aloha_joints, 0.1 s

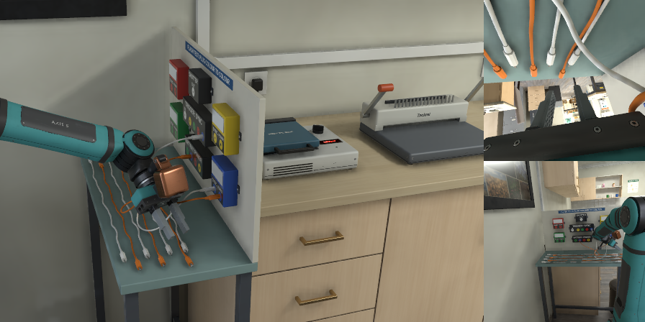R joints 22 -11 124 -55 64 99, 460 -337 65, -9 -76 -64, 99 -11 0, 33. Base. Camera -421 -1255 797, 71 58 -40, 65 -76 3
[0.379, -0.200, 2.170, -0.965, 1.120, 1.729, 0.30, 0.000, 0.000, 0.000]

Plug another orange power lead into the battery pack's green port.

[0.394, -0.201, 2.180, -0.973, 1.085, 1.712, 0.30, 0.000, 0.000, 0.000]
